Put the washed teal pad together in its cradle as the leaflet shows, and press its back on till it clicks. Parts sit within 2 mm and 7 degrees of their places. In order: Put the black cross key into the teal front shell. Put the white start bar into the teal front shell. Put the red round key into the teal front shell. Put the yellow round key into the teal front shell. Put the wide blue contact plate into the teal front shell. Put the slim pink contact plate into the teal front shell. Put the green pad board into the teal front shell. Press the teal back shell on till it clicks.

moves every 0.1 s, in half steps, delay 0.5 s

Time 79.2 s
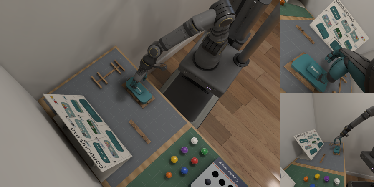C567 R506785387501600499426500432051t512507604i520571605m505571605e588697428

hold
hold
hold
hold
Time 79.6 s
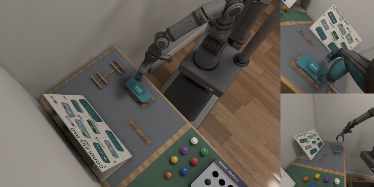C567 R510778392501600499426500433051t512507604i520571605m505571605e593697435

hold
hold
hold
hold
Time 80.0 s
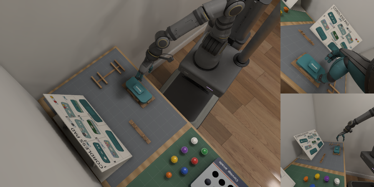C567 R511778392501600499426500432051t512507604i520571605m505571605e594697435

hold
hold
hold
hold
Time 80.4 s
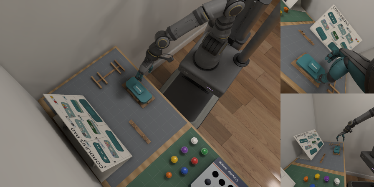C567 R511778392501600499426500432051t512507604i520571605m505571605e594697435

hold
hold
hold
hold
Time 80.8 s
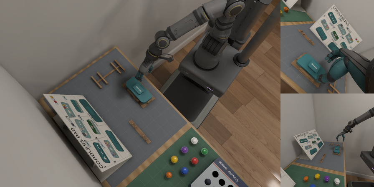C567 R511778392501600499426500432051t512507604i520571605m505571605e594697435

done
